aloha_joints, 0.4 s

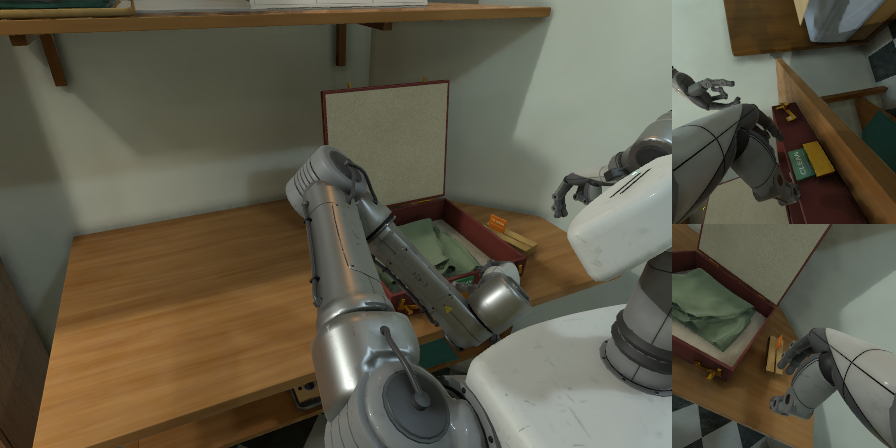R joints 114 107 -106 116 -89 56 -150, 516 -392 183, 0 0 -100, 100 5 0, 43, tips 14 21 134, 25 80 135, 7 80 135, -11 43 71. L joints 105 20 -111 133 9 -85 60, 482 -142 81, 85 10 -52, -14 99 -3, 48, tips 11 -6 134, 16 -95 136, 7 -47 80, -11 -43 71. Torso joints 546. Base. Camera -123 355 659, 82 -25 -52, -28 -96 1
[1.824, 0.341, -1.929, 2.322, 0.161, -1.483, 1.046, 0.46, 0.011, -0.006, 0.134, 0.016, -0.095, 0.136, 0.007, -0.047, 0.080, -0.011, -0.043, 0.071, 1.987, 1.861, -1.848, 2.018, -1.545, 0.975, -2.621, 0.41, 0.014, 0.021, 0.134, 0.025, 0.080, 0.135, 0.007, 0.080, 0.135, -0.011, 0.043, 0.071, 0.546, 0.000, 0.000, 0.000]

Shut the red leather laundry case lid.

[1.868, 0.342, -1.891, 2.366, 0.219, -1.512, 1.051, 0.47, 0.011, -0.007, 0.134, 0.016, -0.095, 0.136, 0.007, -0.047, 0.080, -0.011, -0.043, 0.071, 1.986, 1.861, -1.849, 2.019, -1.546, 0.973, -2.620, 0.41, 0.014, 0.021, 0.134, 0.025, 0.081, 0.135, 0.007, 0.080, 0.135, -0.011, 0.043, 0.071, 0.547, 0.000, 0.000, 0.000]
